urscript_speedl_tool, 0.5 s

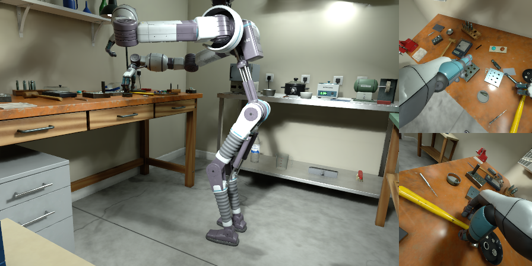R -531 134 2107, 0 100 -1, -38 0 -93, 40, tips 21 28 153, 34 88 155, 9 89 154. L -508 -111 1828, 23 92 32, 81 -36 46, 0, tips 84 -118 98, 33 -101 129, 7 -105 138. Base. Camera 1069, 1 21 98, 100 -4 0

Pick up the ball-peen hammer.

speedl(in_tool([-0.008, -0.001, 0.017, 0.00, 0.00, 0.00]), a=5) # right
rq_move(169) # right
set_thumb([0.000, 0.000, 0.000]) # right
set_index([0.000, 0.000, 0.000]) # right
set_middle([0.000, 0.000, 0.000]) # right
speedl(in_tool([0.000, 0.000, 0.000, 0.00, 0.00, 0.00]), a=5) # left
rq_move(255) # left
set_thumb([0.000, 0.000, 0.000]) # left
set_index([0.000, 0.000, 0.000]) # left
set_middle([0.000, 0.000, 0.000]) # left
set_base([0.000, 0.000, 0.000])
